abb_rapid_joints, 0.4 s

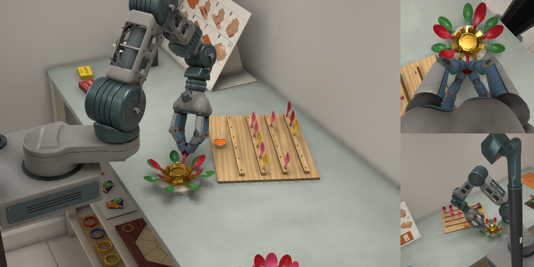R joints 23 -55 34 111 20 65 -75, 443 1 73, -37 -39 -85, -8 92 -39, 9, tips 0 -14 157, 13 0 156, 0 14 156, -14 0 156. Torso joints 585. Base. Camera -286 -1374 1085, 42 74 -53, 88 -48 1
MoveAbsJ [23.5,-54.7,33.7,111.3,19.7,65.0,-74.7], vmax, fine, tool0;
g_MoveTo 8.6;
Set_thumb [0.0,-13.5,156.6];
Set_index [12.8,0.0,155.9];
Set_middle [0.0,14.0,155.9];
Set_ring [-13.7,0.0,156.2];
Set_torso [585.4];
Set_base [0.0,0.0,0.0];

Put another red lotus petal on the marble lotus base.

MoveAbsJ [23.7,-54.8,33.8,111.6,19.6,64.7,-74.5], vmax, fine, tool0;
g_MoveTo 0.0;
Set_thumb [0.0,-8.2,153.8];
Set_index [5.0,0.0,151.6];
Set_middle [-1.0,4.9,151.6];
Set_ring [-5.6,0.0,151.5];
Set_base [-0.1,0.0,0.0];
